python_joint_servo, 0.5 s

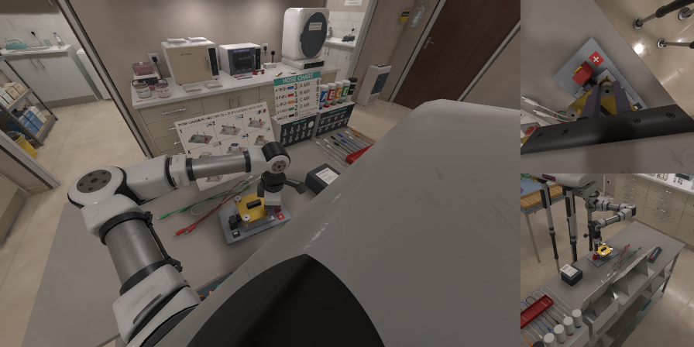R joints -8 97 87 126 83 88 17, 459 -319 90, 0 0 -100, -70 72 0, 23. Torso joints 646. Base. Camera 230 -56 592, 53 -49 -69, -68 -73 0
arm.servo_j([-0.135, 1.689, 1.523, 2.203, 1.451, 1.543, 0.301])
arm.gripper.move(0.023)
torso.move(0.646)
base.move(0.000, 0.000, 0.000)

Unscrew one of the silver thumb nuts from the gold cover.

arm.servo_j([-0.137, 1.765, 1.561, 2.200, 1.410, 1.465, -0.885])
arm.gripper.move(0.012)
